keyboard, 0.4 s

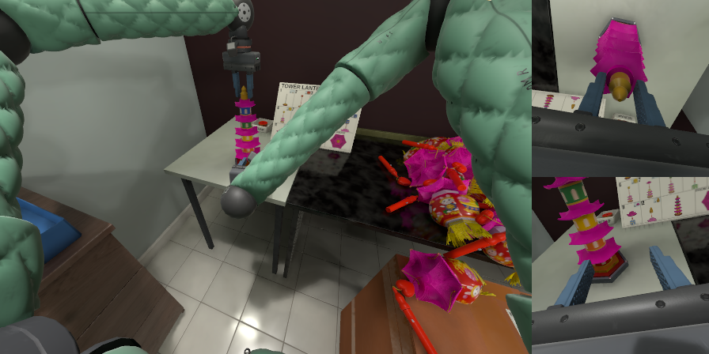R -31 347 497, 16 14 98, 99 0 -16, 74. L -77 172 668, 0 100 0, -92 0 39, 37. Camera 476, 0 64 77, 100 0 0

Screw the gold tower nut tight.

L> q44
